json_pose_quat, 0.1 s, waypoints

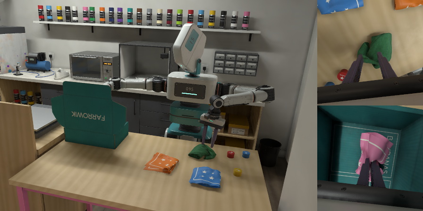R 420 -497 37, 0 21 -98, 100 1 0, 6. L 413 165 88, -2 -8 -100, -24 -97 8, 43. Base. Camera 1767 224 747, -92 -24 -32, -27 96 4
{"right": {"position": [0.420, -0.497, 0.037], "rotation": [0.078, -0.700, -0.706, -0.075], "gripper": 0.006}, "left": {"position": [0.413, 0.165, 0.088], "rotation": [0.042, 0.992, -0.121, -0.003], "gripper": 0.043}, "base": [0.000, 0.000, 0.000]}

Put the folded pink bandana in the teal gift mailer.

{"right": {"position": [0.403, -0.494, 0.030], "rotation": [0.042, -0.703, -0.709, -0.041]}, "left": {"position": [0.413, 0.164, 0.088], "rotation": [0.038, 0.992, -0.121, -0.002]}}
